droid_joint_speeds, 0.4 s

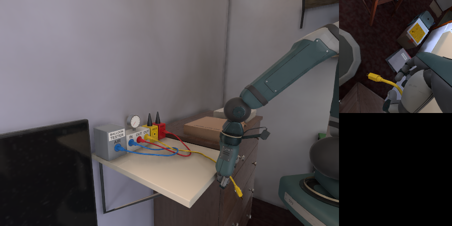R joints 24 -9 143 37 -65, 298 -130 -24, -34 -44 -83, 68 49 -55, 12, tips 17 28 107, 18 66 108, 7 44 74. Torso joints 539. Base. Camera 586 353 298, -17 -97 -19, -98 17 0

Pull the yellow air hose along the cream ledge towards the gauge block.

[0.00, 0.00, 0.00, 0.00, 0.00, 0.95, 0.002, 0.012, 0.000, 0.000, -0.015, 0.000, 0.000, 0.000, 0.000, 0.000, 0.000, 0.000, 0.000]
